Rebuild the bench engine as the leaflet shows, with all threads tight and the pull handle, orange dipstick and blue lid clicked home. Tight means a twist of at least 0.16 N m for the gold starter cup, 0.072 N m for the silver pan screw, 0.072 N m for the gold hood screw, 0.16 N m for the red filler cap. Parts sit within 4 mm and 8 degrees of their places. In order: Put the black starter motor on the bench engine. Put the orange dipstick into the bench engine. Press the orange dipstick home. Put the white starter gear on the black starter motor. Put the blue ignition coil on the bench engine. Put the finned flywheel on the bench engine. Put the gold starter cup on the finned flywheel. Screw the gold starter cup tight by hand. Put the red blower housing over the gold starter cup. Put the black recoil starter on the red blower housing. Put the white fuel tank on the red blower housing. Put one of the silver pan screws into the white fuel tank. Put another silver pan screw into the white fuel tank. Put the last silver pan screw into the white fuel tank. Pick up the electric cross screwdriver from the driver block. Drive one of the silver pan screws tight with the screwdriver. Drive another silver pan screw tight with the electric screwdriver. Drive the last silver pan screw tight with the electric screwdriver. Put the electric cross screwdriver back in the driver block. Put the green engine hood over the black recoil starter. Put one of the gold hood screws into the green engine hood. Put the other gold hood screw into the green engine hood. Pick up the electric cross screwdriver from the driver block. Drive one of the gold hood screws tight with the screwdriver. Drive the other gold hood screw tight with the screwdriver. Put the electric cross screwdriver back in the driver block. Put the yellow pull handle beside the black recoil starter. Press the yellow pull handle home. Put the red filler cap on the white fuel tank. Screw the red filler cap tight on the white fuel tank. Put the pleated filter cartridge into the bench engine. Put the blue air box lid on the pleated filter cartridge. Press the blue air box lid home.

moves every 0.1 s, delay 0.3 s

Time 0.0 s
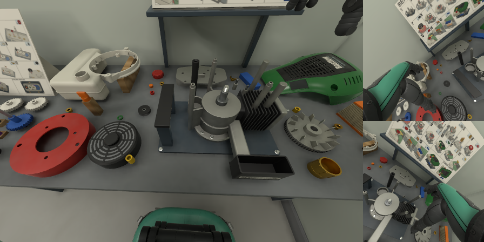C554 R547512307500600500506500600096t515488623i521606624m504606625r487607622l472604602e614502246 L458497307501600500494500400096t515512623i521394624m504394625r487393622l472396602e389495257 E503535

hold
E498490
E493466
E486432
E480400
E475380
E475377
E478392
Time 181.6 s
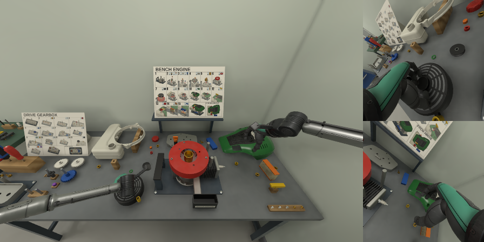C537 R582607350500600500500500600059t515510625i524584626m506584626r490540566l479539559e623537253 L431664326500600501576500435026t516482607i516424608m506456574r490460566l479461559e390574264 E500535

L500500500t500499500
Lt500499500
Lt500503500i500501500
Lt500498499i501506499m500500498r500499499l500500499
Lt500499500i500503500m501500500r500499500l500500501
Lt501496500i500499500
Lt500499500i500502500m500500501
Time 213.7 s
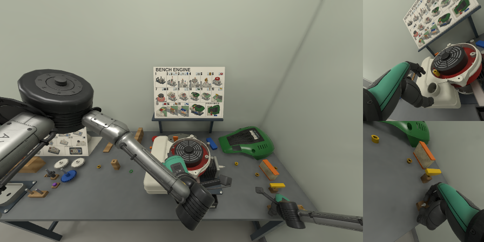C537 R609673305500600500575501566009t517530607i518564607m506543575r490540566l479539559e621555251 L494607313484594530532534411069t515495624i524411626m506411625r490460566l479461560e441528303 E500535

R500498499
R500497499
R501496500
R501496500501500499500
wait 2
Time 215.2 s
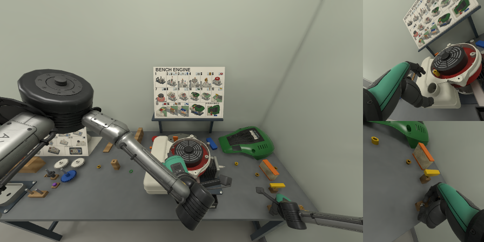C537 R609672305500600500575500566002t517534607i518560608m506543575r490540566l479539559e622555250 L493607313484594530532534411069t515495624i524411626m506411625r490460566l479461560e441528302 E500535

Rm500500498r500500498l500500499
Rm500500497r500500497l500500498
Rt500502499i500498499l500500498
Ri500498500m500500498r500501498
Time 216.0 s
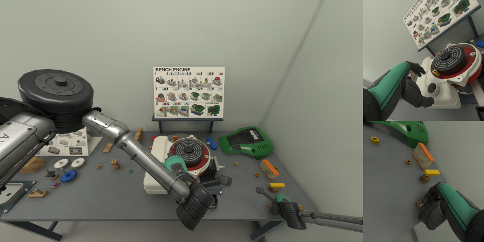C537 R609672305500600500575500566000t517535606i519555607m506543572r490540564l479540557e622555250 L493607313484594530532534411069t515495624i524411626m506411625r490460566l479461560e441528302 E500535

R484471514500494500500i500499499
R474472521500490500500
R474478521500489501500t500504501i500497500m500500504r500499503l500499503
R486489511
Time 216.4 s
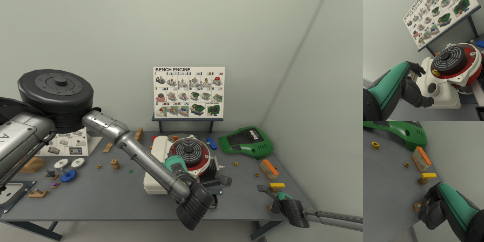C537 R608666306500600500574499567000t517536606i519554608m506543571r490541563l479540557e623552247 L493607313484594530532534411069t515495624i524411626m506411625r490460566l479461560e441528302 E500535

Rt500504501
R501500500500500500500t500504500i500499500
Rt500501499i500498499m500501499l500501500
Rt500501499m500500498r500501498l501501498
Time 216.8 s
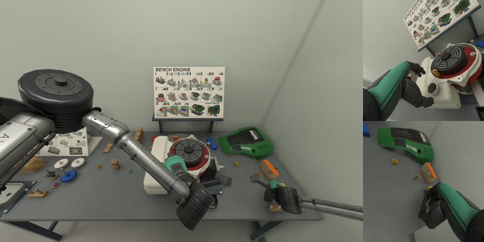C537 R599657313500600500565500576000t517538606i519552607m506543572r490540564l479539558e624550247 L494607313484594530532534411069t515495624i524411626m506411625r490460566l479461560e441528302 E500535

Ri501497499r500500498
R503501498500501500500t500500499i500500499r500500499
R507502494500503500500t500495500i499506500m500500501r500500501l500500501
R514505488500506500500t500491500i498511500r500500502
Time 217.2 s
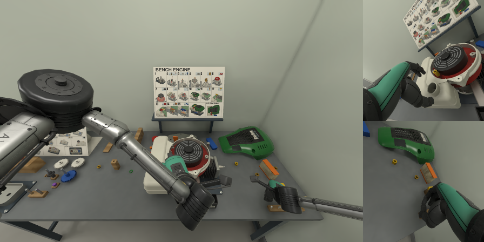C537 R599657313500600500565500576000t517540607i519552608m507543573r490540565l479539559e624550247 L493607313484594530532534411069t515495624i524411626m506411625r490460566l479461560e441528302 E500535

R520507483500508500500t501491501i499511500m500500502
R520507484500508500500t500494500
R514504489500506500500
R507502494
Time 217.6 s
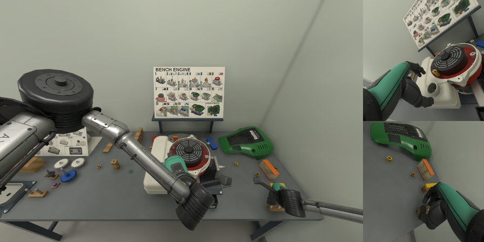C537 R602658310500600500568500573000t517536606i518557608m507543573r490540565l479539559e624549245 L493607313484594530532534411069t515495624i524411626m506411625r490460566l479461560e441528302 E500535

R502501498500501500500
hold
hold
R500499500
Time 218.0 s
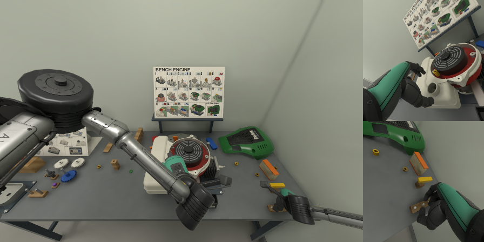C537 R608660305500600500574500567009t517530606i518564608m507543574r490540566l479540559e625549243 L493607313484594530532534411069t515495624i524411626m506411625r490460566l479461560e441528302 E500535

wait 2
R499504501
R499509501
R499513501
R500514500
R500512500
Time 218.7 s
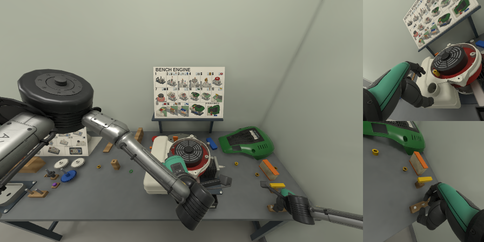C537 R608661305500600500575500567009t517530606i518564608m507543574r490540566l479540559e625549243 L493607313484594530532534411069t515495624i524411626m506411625r490460566l479461560e441528302 E500535

R500508499
R500504499
hold
hold
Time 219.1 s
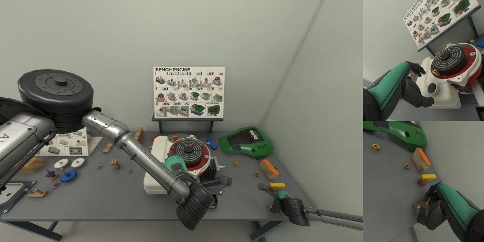C537 R608666306500600500575500567009t517530606i518564608m507543574r490540566l479540559e623552247 L493607313484594530532534411069t515495624i524411626m506411625r490460566l479461560e441528302 E500535

R500500500
R500502500
R500504500
R500505500
R500505500
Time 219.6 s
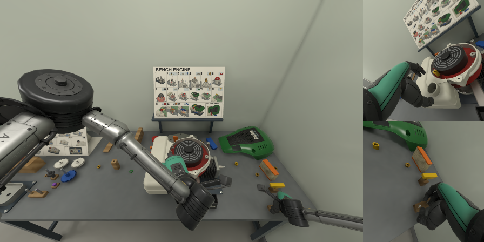C537 R608667305500600500575500567009t517530606i518564608m507543574r490540566l479540559e623553247 L493607313484594530532534411069t515495624i524411626m506411625r490460566l479461560e441528302 E500535

R499505500
R500505500
R500505500
R500505500
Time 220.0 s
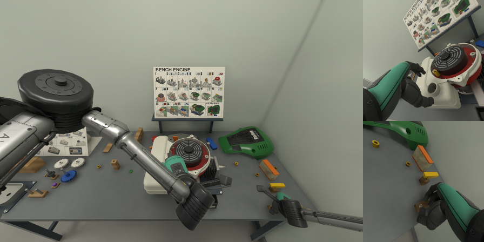C537 R608669306500600500575500567009t517530606i518564608m507543574r490540566l479540559e622554248 L493607313484594530532534411069t515495624i524411626m506411625r490460566l479461560e441528302 E500535

R500505500
R500504500
R500503500
R500503500
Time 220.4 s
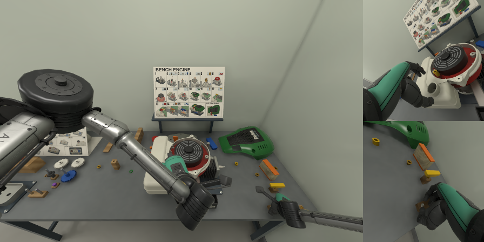C537 R608672306500600500575500567009t517530606i518564608m507543574r490540566l479540559e622555250 L493607313484594530532534411069t515495624i524411626m506411625r490460566l479461560e441528302 E500535

R500503500
R500499500
Ri499501501
R500500500
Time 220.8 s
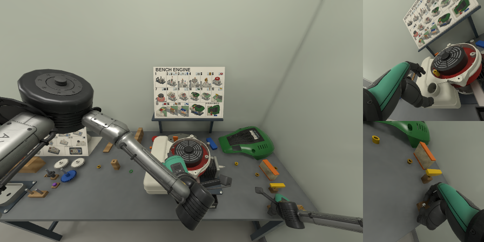C537 R608673306500600500575500567009t517530606i518564607m507543574r490540566l479540559e621556250 L493607313484594530532534411069t515495624i524411626m506411625r490460566l479461560e441528302 E500535

hold
hold
hold
R499499499498500497500
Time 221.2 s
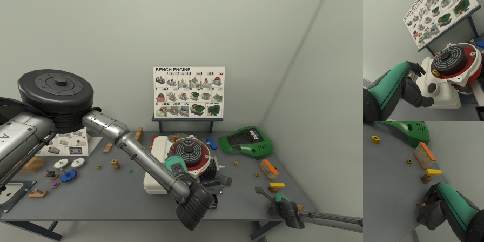C537 R608673306500600500575500567009t517530606i518564608m507543574r490540566l479540559e621556250 L493607313484594530532534411069t515495624i524411626m506411625r490460566l479461560e441528302 E500535

R499499500497500495500
R499498501496500494500
R499497501495500493500
R499496500495500492500
R499497500495500493500
